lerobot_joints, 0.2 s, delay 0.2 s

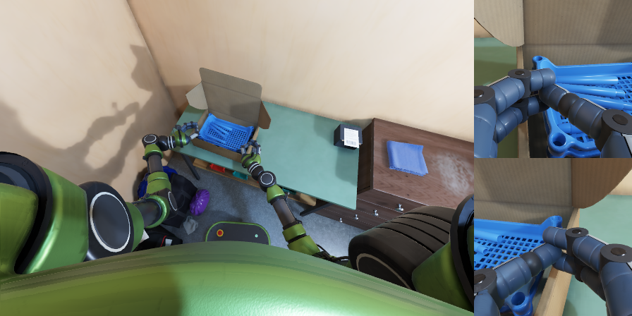R joints -25 -15 97 79 -16 18, 548 -34 908, 97 0 -24, 0 -100 0, 0, tips 0 -2 139, 12 0 144, -12 5 142. L joints 27 12 67 78 -96 -4, 629 256 905, 84 -49 -23, -51 -86 0, 0, tips 0 -3 140, 12 -7 144, -12 -8 143. Torso joints 676. Base. Camera 96 6 1661, 43 3 -90, 7 -100 0
{"right_j1.pos": -24.7, "right_j2.pos": -14.8, "right_j3.pos": 97.1, "right_j4.pos": 78.8, "right_j5.pos": -16.3, "right_j6.pos": 17.6, "right_grip.pos": 0, "right_thumb_x.pos": 0.0, "right_thumb_y.pos": -1.8, "right_thumb_z.pos": 139.4, "right_index_x.pos": 11.5, "right_index_y.pos": 0.5, "right_index_z.pos": 144.1, "right_middle_x.pos": -11.5, "right_middle_y.pos": 5.1, "right_middle_z.pos": 142.3, "left_j1.pos": 27.5, "left_j2.pos": 12.2, "left_j3.pos": 66.9, "left_j4.pos": 78.3, "left_j5.pos": -96.4, "left_j6.pos": -3.8, "left_grip.pos": 0, "left_thumb_x.pos": 0.0, "left_thumb_y.pos": -2.8, "left_thumb_z.pos": 139.8, "left_index_x.pos": 11.5, "left_index_y.pos": -6.8, "left_index_z.pos": 143.6, "left_middle_x.pos": -11.5, "left_middle_y.pos": -8.0, "left_middle_z.pos": 143.2, "t1.pos": 676.3, "forward.pos": 0.0, "left.pos": 0.0, "turn_left.pos": 0.0}

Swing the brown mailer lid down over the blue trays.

{"right_j1.pos": -24.6, "right_j2.pos": -14.9, "right_j3.pos": 94.0, "right_j4.pos": 93.7, "right_j5.pos": -16.1, "right_j6.pos": 1.2, "right_grip.pos": 16, "right_thumb_x.pos": 0.0, "right_thumb_y.pos": -18.7, "right_thumb_z.pos": 145.5, "right_index_x.pos": 11.5, "right_index_y.pos": 19.1, "right_index_z.pos": 146.1, "right_middle_x.pos": -11.5, "right_middle_y.pos": 18.9, "right_middle_z.pos": 146.3, "left_j1.pos": 28.1, "left_j2.pos": 13.1, "left_j3.pos": 62.5, "left_j4.pos": 78.7, "left_j5.pos": -96.7, "left_j6.pos": -8.4, "left_grip.pos": 0, "left_thumb_x.pos": 0.0, "left_thumb_y.pos": 5.3, "left_thumb_z.pos": 145.7, "left_index_x.pos": 11.5, "left_index_y.pos": -3.9, "left_index_z.pos": 146.0, "left_middle_x.pos": -11.5, "left_middle_y.pos": -5.7, "left_middle_z.pos": 146.3, "t1.pos": 676.8, "forward.pos": 0.0, "left.pos": 0.0, "turn_left.pos": 0.0}
